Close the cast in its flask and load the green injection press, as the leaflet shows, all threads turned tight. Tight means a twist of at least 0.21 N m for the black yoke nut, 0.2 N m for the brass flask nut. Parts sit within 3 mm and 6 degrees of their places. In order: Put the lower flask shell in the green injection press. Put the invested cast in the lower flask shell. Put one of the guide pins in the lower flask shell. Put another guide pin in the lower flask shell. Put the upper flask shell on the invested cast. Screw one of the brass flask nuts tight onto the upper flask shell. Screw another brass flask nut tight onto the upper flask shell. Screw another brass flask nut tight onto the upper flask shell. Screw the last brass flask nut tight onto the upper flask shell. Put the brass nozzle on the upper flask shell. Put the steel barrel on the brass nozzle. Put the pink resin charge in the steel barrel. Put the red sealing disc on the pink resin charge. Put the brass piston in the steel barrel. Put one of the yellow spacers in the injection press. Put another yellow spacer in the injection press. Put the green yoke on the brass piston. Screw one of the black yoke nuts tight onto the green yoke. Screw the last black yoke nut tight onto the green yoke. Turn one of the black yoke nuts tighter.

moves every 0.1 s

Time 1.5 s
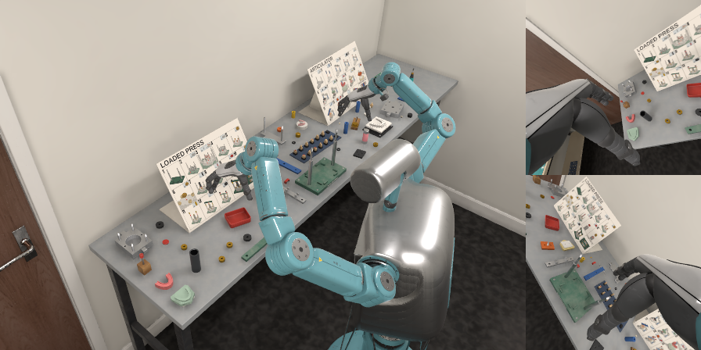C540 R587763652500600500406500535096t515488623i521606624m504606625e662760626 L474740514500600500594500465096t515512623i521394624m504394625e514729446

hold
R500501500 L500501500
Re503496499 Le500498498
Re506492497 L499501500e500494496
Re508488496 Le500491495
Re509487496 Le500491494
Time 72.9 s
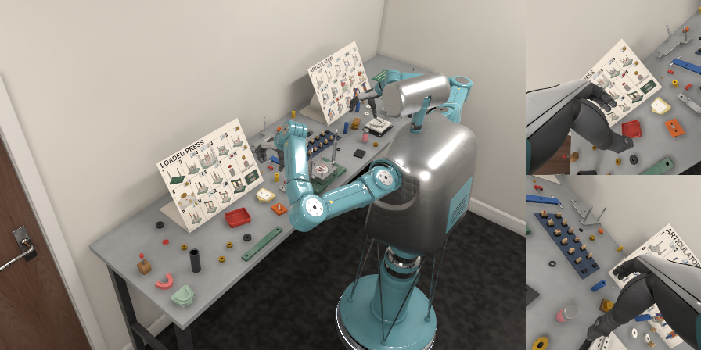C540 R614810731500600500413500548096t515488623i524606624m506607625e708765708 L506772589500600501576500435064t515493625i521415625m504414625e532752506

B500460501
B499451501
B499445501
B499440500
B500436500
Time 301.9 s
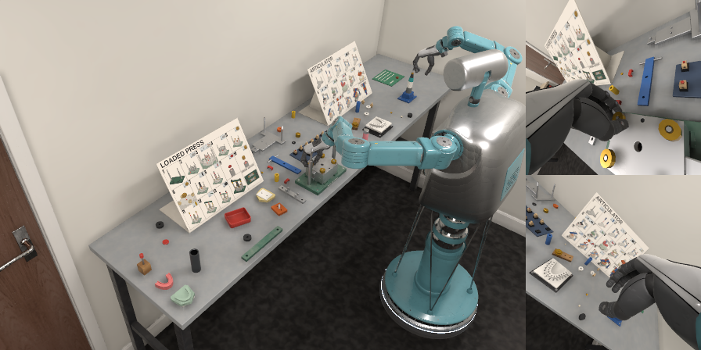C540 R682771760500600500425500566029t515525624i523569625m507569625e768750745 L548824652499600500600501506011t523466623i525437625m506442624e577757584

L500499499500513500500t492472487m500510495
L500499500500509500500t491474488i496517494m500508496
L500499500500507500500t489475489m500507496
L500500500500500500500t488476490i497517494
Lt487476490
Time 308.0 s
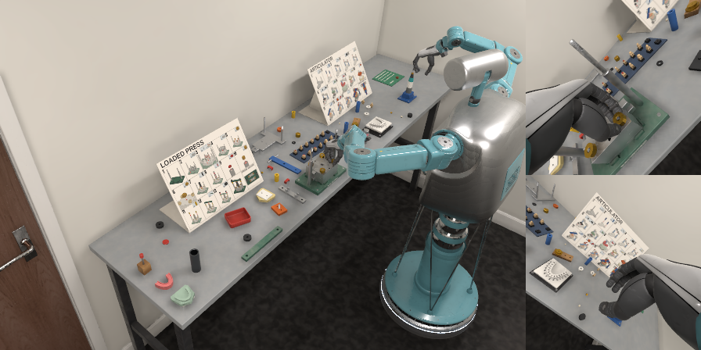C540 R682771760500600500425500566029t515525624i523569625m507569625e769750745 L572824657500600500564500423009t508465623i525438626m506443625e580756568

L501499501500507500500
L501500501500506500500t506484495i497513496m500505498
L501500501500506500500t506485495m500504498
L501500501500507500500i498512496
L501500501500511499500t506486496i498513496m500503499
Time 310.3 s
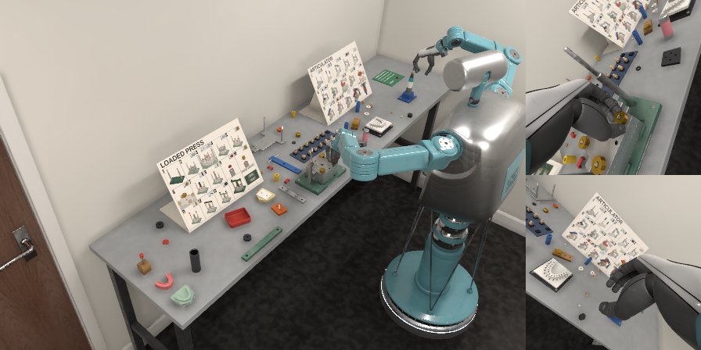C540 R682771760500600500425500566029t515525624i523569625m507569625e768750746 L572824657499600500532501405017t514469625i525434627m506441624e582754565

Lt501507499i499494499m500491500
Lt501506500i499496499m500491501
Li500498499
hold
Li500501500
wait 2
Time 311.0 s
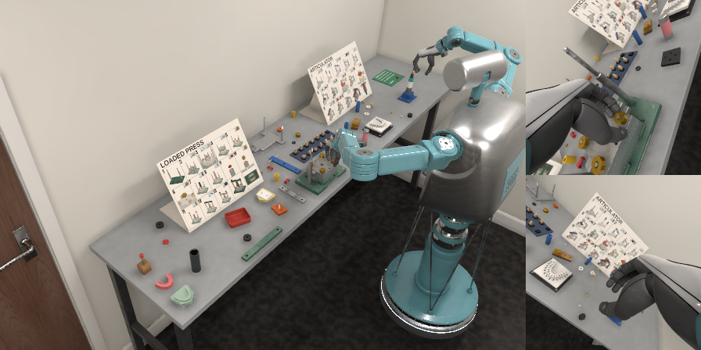C540 R682771760500600500425500566029t515525624i523569625m507569625e768750746 L572824657499600500532501405030t514476625i524430625m506431625e582754565

hold
L503500501t501498500i500502500m501501500
L505500502500497499500
L505500502499482499500
L502500501499466499500
L501500501500455500500
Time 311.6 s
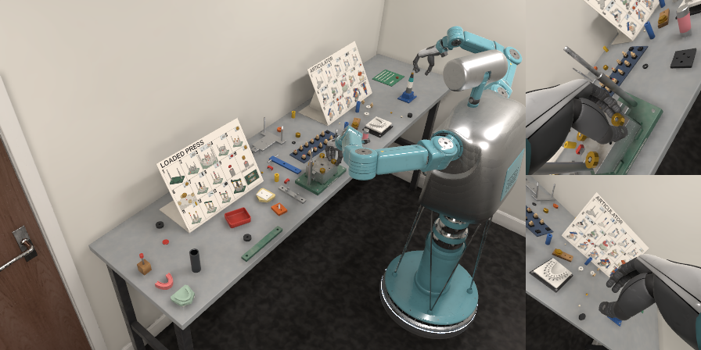C540 R682771760500600500425500566029t515525624i523569625m507569625e768750746 L573824658500600499554499416027t515474625i524432625m507432625e581755567

L500500501501449501500
L500500502501446501500
L500500502500446500500e494501552
L500501501500446500500
L500501500499446500500
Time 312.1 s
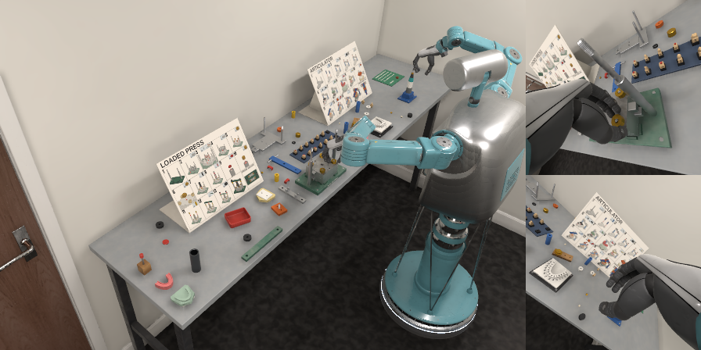C540 R682771760500600500425500566029t515525624i523569625m507569625e768750746 L573824659500600501600500495027t515474625i524432625m507432625e577757589

L501501500499459500500e502505538
L501500500499480500500
hold
hold
hold
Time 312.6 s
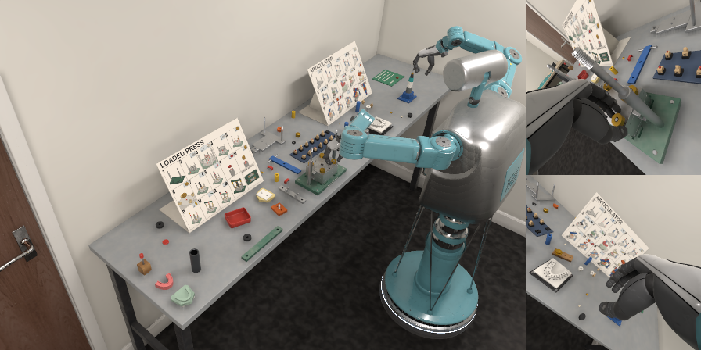C540 R682771760500600500425500566029t515525624i523569625m507569625e768751746 L573824658500600500595500532027t515474625i524432625m507432625e578758599

L500501500500502500500t500496500i500504500m500504500
L501501500500505500500t500494500i500505500m500505500
L501501500500510500500i500505500m500505500
L501501500500515499500t500495500i500506500m499500500
L501500499500518499500t500497500i500501500
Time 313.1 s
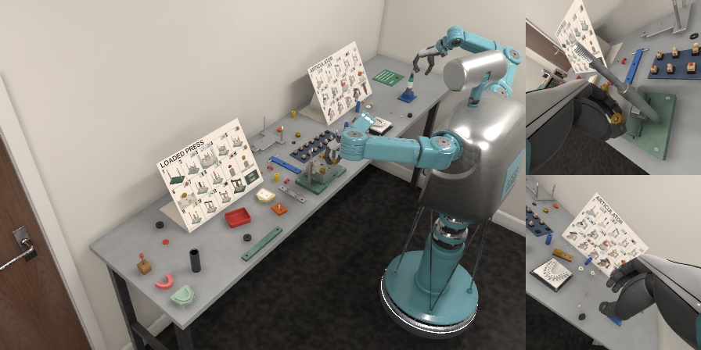C540 R682771760500600500425500566029t515525624i523569625m507569625e768751746 L573824658500600500598500519018t515469625i524437626m507435626e577758596

L501500499500518500500t501486495i499507497m499508496
L500501499500517500500t502474489i497514495m500516494
L500500499500517500500t502477490m500514494e500496484
L500500499500518500500t501476490i498513495
L500500499500518500500t499475489i498515494m499513494
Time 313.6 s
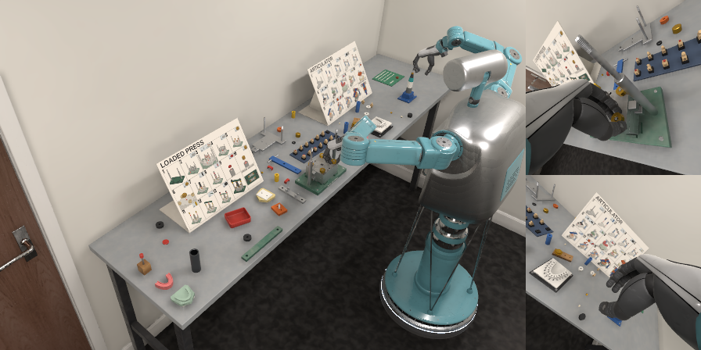C540 R682771760500600500425500566029t515525624i523569625m507569625e768750746 L573824658500600500599500487014t519466624i524437626m506438625e577757587

L500500499500518500500t498472487i498516494m499514494
L500500500500517500500t498469485i497518493m499515493
L500500500500517500500t497467484i497519492m500515493
L500500499500517500500t495468485
L499499499500513499500t494470485i496518493
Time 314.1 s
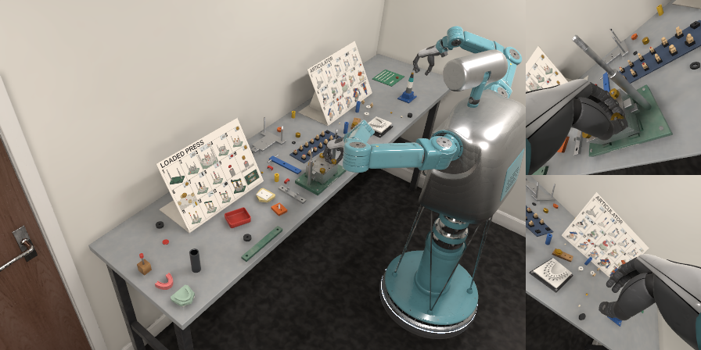C540 R682771760500600500425500566029t515525624i523569625m507569625e768750746 L573824658499600500590500457011t522465623i525440624m506439624e578757578

L499499499500509499500t493471486i496515494m500514493
L499499499500506500500t492472487i496515495m500514494
L499499498500506500500t491473487i497514495m500513494e501496493
L499500498500506500500
L499500498500506500500t489474488m500512494
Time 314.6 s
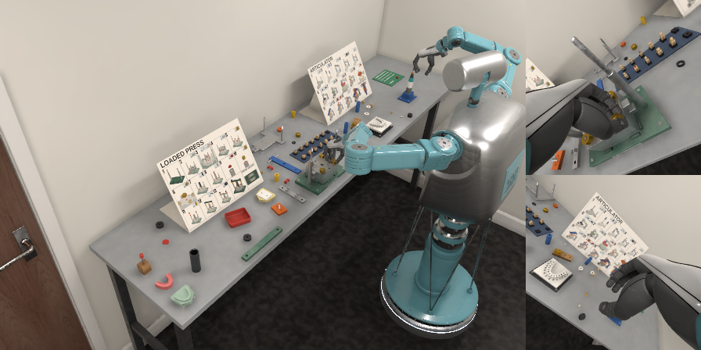C540 R682772760500600500425500566029t515525624i523569625m507569625e768751746 L573824658500600500583500445011t523465623i524439625m506438625e579756575

L499499498500506500500t488475489m500512495
L499500499500506500500t488476489i498513495
L499500499500506500500t487476489
L498500498500506500500
L498500498500506500500t486476489m501513494
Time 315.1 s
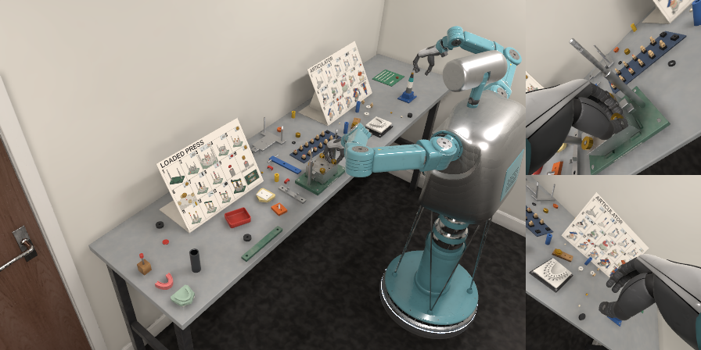C540 R682771760500600500425500566029t515525624i523569625m507569625e768751746 L574824658500600500577501436010t522464623i525440625m505438625e579757572

L498499498499505500500
L498499499499506500500
L500500500500499500500t485476489i497511496m500512495
hold
hold
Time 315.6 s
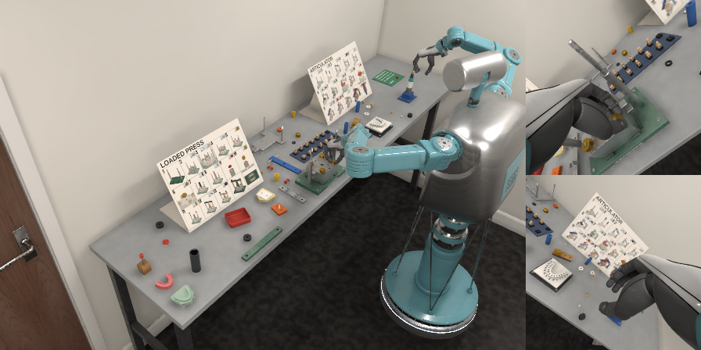C540 R682771760500600500425500566029t515525624i523569625m507569625e768751746 L574824658499600500575501434011t521465624i524440625m505437625e579757572

Lm501514494
hold
Lt490483493i498508498m500510496
Lt496495498i500502499m499503499
Lt500501500i500499500m499500500
Li500499500m500499500
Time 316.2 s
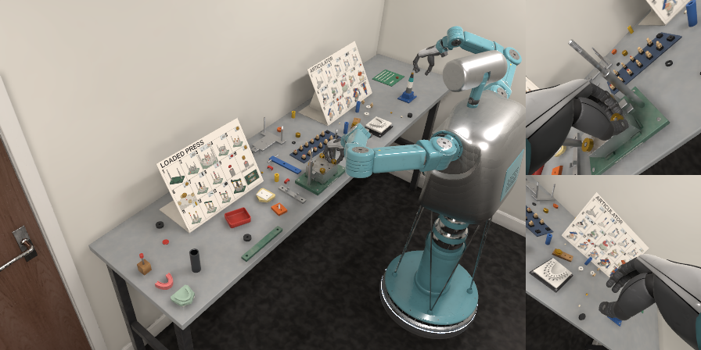C540 R682771760500600500425500566029t515525624i523569625m507569625e768751746 L574824658499600500575501434014t523467624i525438625m505436625e579757572

Lt499502500i500499500m500498500
Lt498502500i500498500m500497500
Lt497507500i500494500m501494500
Lt495508500i499493500m501494500
Lt495506500m501497500
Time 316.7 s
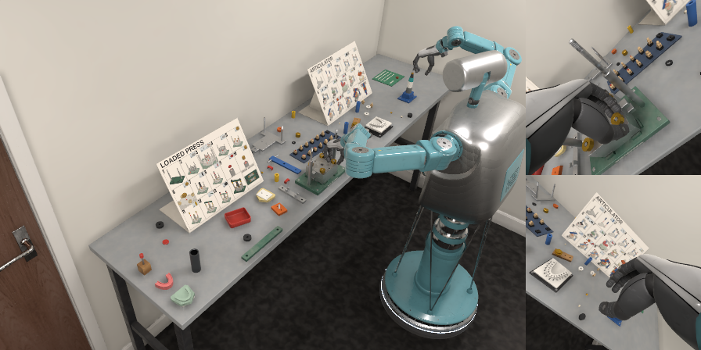C540 R682771760500600500425500566029t515525624i523569625m507569625e768751746 L573824658499600500575500434029t519474624i524431625m506430625e579757572

L500500500i499499500
L500499500
L500492500t499500501
L499483499500499500500t499501501i500499501
L494475493500494500500i500499500
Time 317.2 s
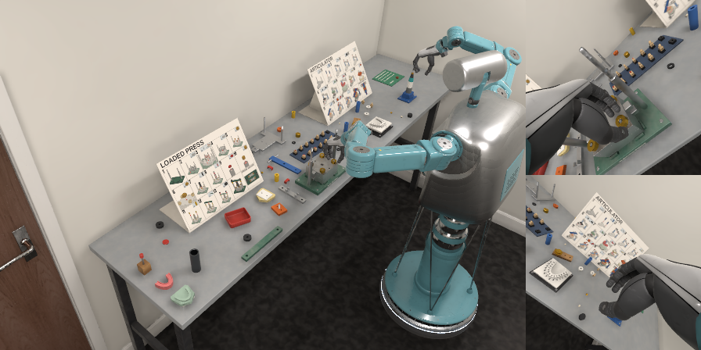C540 R682771760500600500425500566029t515525624i523569625m507569625e768751746 L573819657499600500576500435031t516476625i524431626m506430625e579756571

L488473486500489500500t499500500
L481478479500485500500
L476487474500483500500
L475501473500483499500e505501484
Re500500500 L478513476500484499500t500498500e504504488
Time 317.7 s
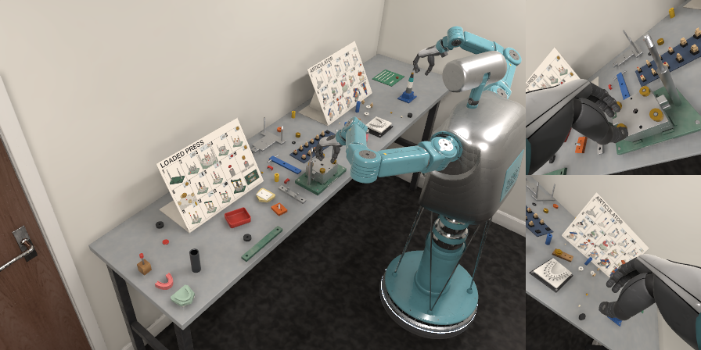C540 R682772760500600500425500566029t515525624i523569625m507569625e768751746 L562813645500600500591500459031t515476625i523430625m506430625e582754563

L485523484500487500500t500499500i500501500m500501500e501508496
L493527493500490501500e498507503
L499524498
L500515500
L500508500500500500500
